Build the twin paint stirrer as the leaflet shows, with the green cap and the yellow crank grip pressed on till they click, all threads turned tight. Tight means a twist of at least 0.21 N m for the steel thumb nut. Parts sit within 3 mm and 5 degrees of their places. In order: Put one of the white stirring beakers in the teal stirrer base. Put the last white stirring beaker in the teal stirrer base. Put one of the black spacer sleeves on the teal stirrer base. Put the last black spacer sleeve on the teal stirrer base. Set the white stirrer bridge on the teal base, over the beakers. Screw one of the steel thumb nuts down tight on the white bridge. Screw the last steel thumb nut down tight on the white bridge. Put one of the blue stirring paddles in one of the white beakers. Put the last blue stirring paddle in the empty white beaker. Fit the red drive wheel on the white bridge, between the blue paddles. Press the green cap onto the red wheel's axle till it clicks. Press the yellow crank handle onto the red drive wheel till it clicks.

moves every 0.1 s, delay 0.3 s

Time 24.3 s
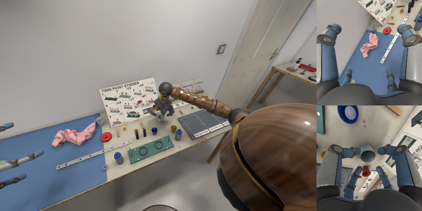C543 R507673407494598520499480598075t500453679i547500679m500547679r453500679e604618349 L358617304515554583599488490195t500610679i610500679m500390679r390500679e362627154

R501498500500482500500e506491501
R501498500500482500500
R501497499500482500500
R501497499500483500500
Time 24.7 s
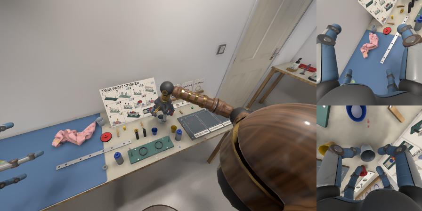C543 R507672407491598518481480596075t500453679i547500679m500547679r453500679e606616349 L358617304515554583599488490195t500610679i610500679m500390679r390500679e362627154

R501498500500483501500
R501498500500483501500e504491502
R501497500500483500500
R501497499500482500500
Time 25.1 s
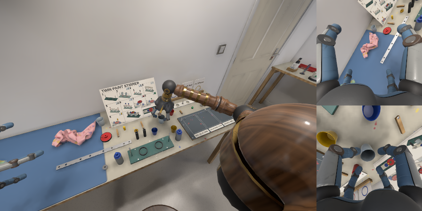C543 R507671407487598516456480587075t500453679i547500679m500547679r453500679e609613349 L358617304515554583599488490195t500610679i610500679m500390679r390500679e362627154

R501497499500482500500
R501497500500483500500
R501497500500483500500
R501498499500483500500
